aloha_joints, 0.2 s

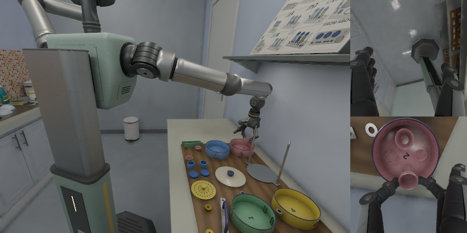R joints 53 63 -46 34 -82 -14 12, 469 -684 909, 4 5 -100, 74 67 6, 32, tips 0 -26 145, 23 88 141, 0 24 147, -23 94 137. L joints -8 140 22 113 -74 48 -136, 430 360 1303, 0 0 -100, 0 -100 0, 126, tips 0 76 145, 23 -74 147, 0 -74 147, -23 -74 147. Torso joints 837. Base. Camera -500 -547 1367, 89 31 -35, 34 -94 2
[-0.139, 2.441, 0.391, 1.970, -1.285, 0.836, -2.370, 1.00, 0.000, 0.076, 0.145, 0.023, -0.074, 0.147, 0.000, -0.074, 0.147, -0.023, -0.074, 0.147, 0.931, 1.096, -0.800, 0.601, -1.428, -0.243, 0.212, 0.26, 0.000, -0.026, 0.145, 0.023, 0.088, 0.141, 0.000, 0.024, 0.147, -0.023, 0.094, 0.137, 0.837, 0.000, 0.000, 0.000]

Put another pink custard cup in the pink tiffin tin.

[-0.137, 2.440, 0.391, 1.972, -1.286, 0.837, -2.369, 1.00, 0.000, 0.076, 0.145, 0.023, -0.074, 0.147, 0.000, -0.074, 0.147, -0.023, -0.074, 0.147, 0.954, 1.084, -0.814, 0.564, -1.421, -0.255, 0.195, 0.14, 0.000, -0.021, 0.144, 0.023, 0.092, 0.138, 0.000, 0.016, 0.145, -0.023, 0.094, 0.137, 0.837, 0.000, 0.000, 0.000]
